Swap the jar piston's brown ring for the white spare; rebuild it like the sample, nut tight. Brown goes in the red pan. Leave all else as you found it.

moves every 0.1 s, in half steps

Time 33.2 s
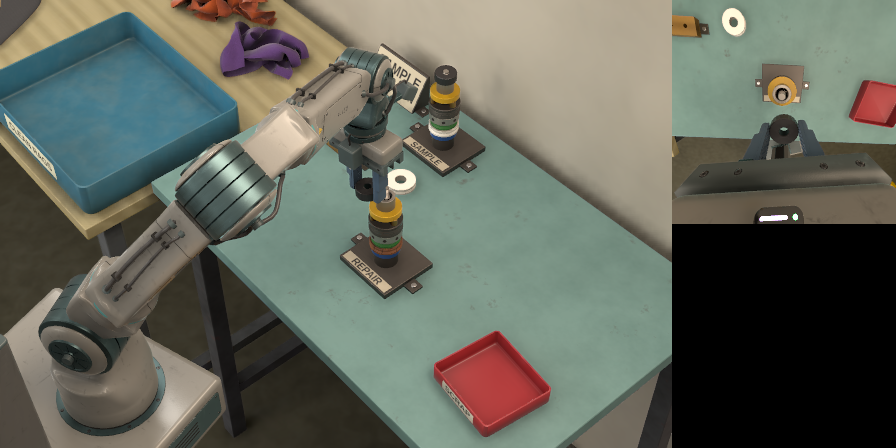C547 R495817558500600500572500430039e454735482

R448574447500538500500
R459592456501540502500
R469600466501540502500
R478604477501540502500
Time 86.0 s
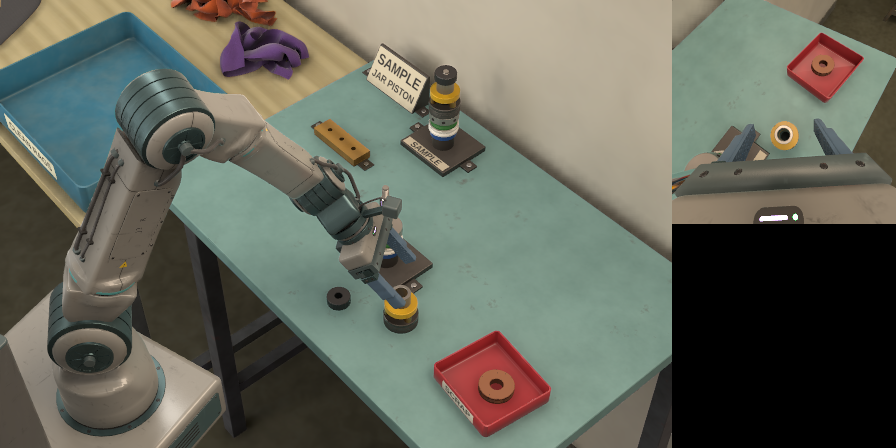C547 R511843534555582488479500402084e438726503

hold
R498504501
hold
hold
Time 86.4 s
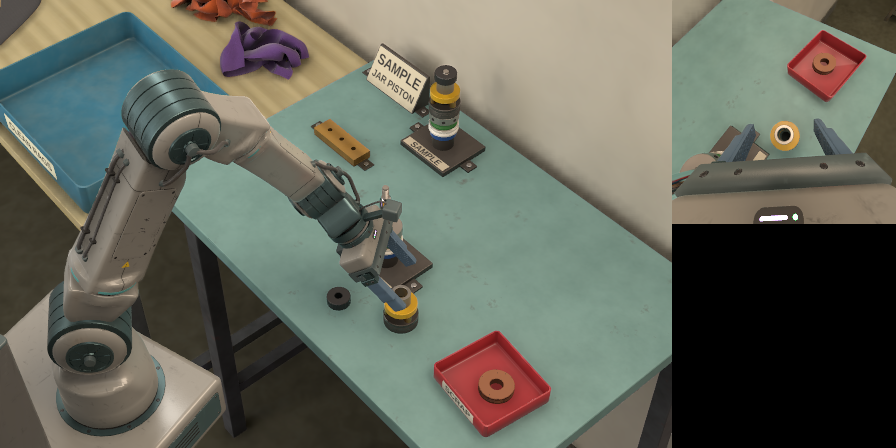C547 R511844534556582488479500402084e439726504

hold
R500512500
R500528500
R501550502
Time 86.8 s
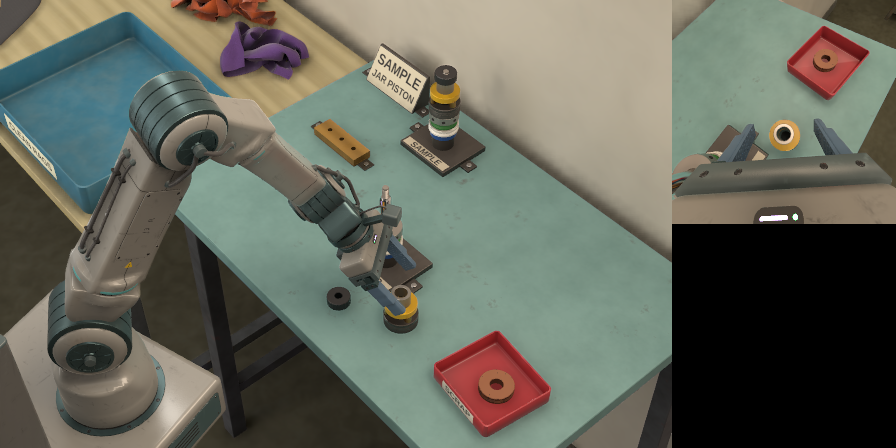C547 R511847534556582488479500402084e441727505

R500566503502500499500
R500570503
R500564503
R501546502
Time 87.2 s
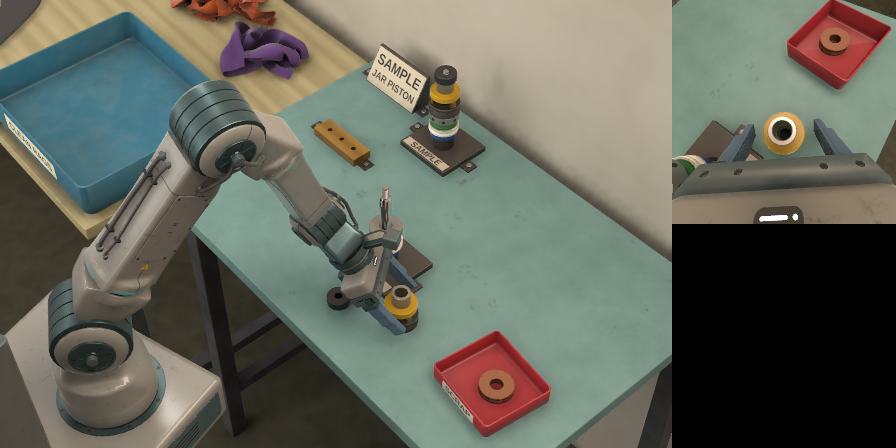C547 R511861534556582488479500402084e452734508

R501530502
R500514500
hold
hold
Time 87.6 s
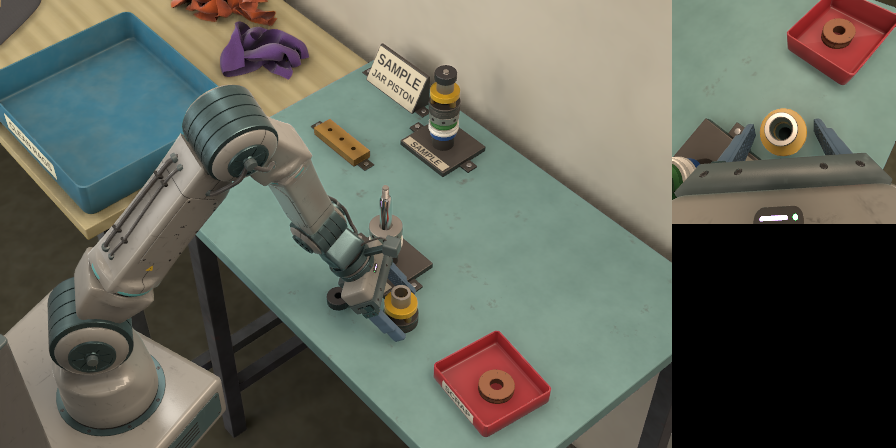C547 R511864534556582488479500402084e455737509

R500500500500500500460
R500500500500500500460
R500500500500500500460
R500500500500500500490
R500496500500500500490
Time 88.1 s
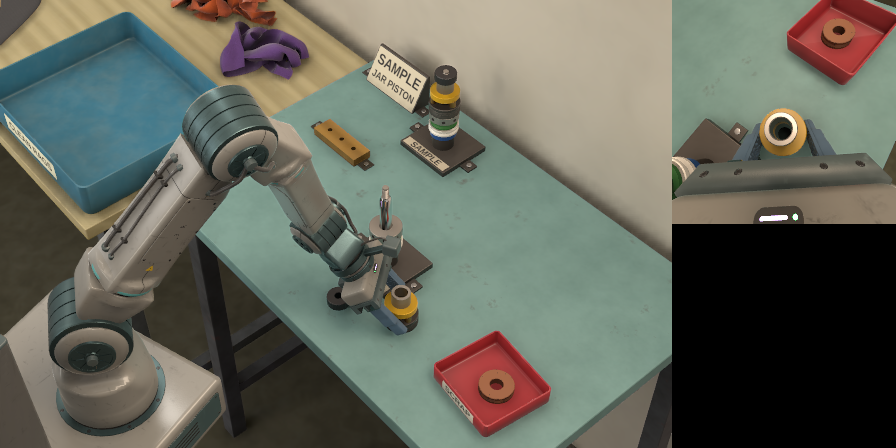C547 R511864534556582488479500402057e455737509

R500482500500500500490
R498460501
R498422504499498498500
R497392505499494498500
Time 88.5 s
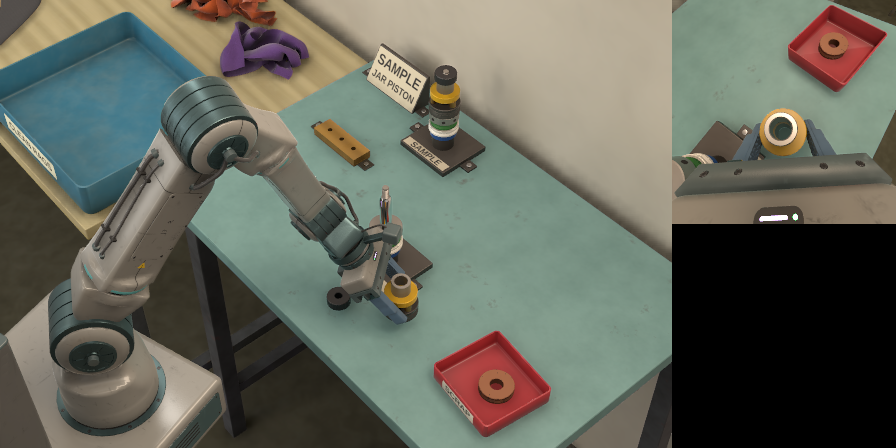C547 R511857535556582488479500402058e449733508

R496376511500494500500e403444468
R496374517500494500500
R495376528500494500500
R492380540499494498500
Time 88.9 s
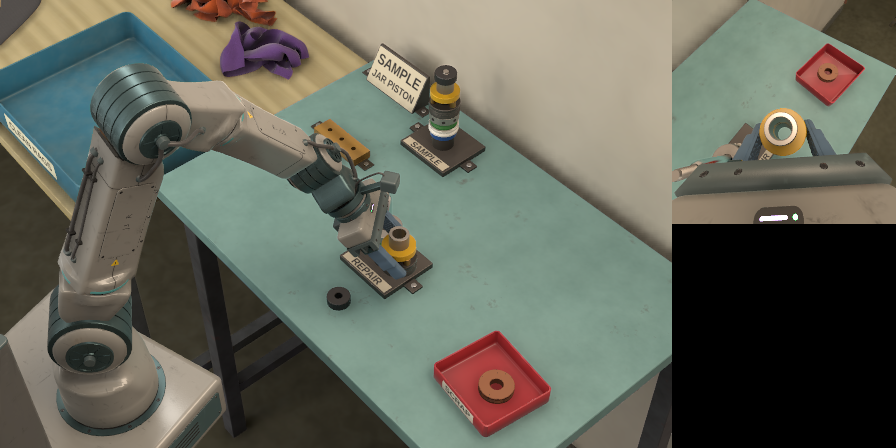C547 R510833538556582491483500401058e430723502

R489388556499494498500
R488400570499494498500
R486422587500494500500
R483448595500494500500
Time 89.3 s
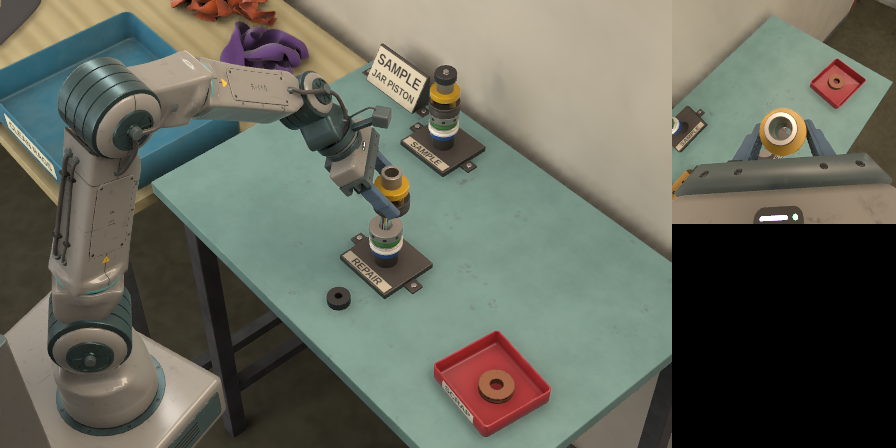C547 R508814552557582493487500401058e422720503

R485484585500494500500
R491510565502496499500
R495520535
R499518514
